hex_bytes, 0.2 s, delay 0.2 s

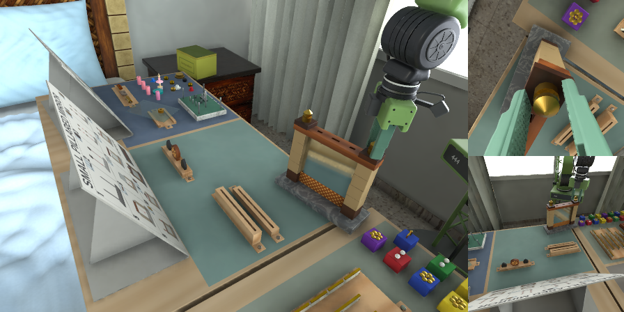R 320 373 542, -1 100 0, -16 0 -99, 33. Base. Camera 585, 3 59 81, 100 -4 0

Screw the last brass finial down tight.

8008008008008017F7DF1800800800
